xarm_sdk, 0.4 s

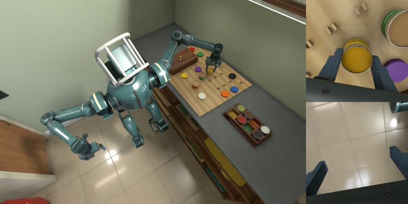R 230 -405 33, -1 -1 -100, 0 100 -1, 110. L 114 664 54, 1 0 -100, -72 -70 -1, 50. Base. Camera 616 -91 947, -48 19 -86, 51 86 -10
right.set_servo_cartesian([230.1, -404.6, 32.9, -179.4, -0.5, -179.9])
right.set_gripper_position(850)
left.set_servo_cartesian([113.6, 663.9, 54.2, -179.5, -0.1, -45.7])
left.set_gripper_position(383)
base.move(0.0, 0.0, 0.0)

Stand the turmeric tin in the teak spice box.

right.set_servo_cartesian([230.2, -404.7, 32.8, -179.4, -0.5, -179.9])
left.set_servo_cartesian([114.3, 663.9, 66.2, -179.4, -0.1, -45.7])
left.set_gripper_position(274)
base.move(0.2, 0.0, 0.0)
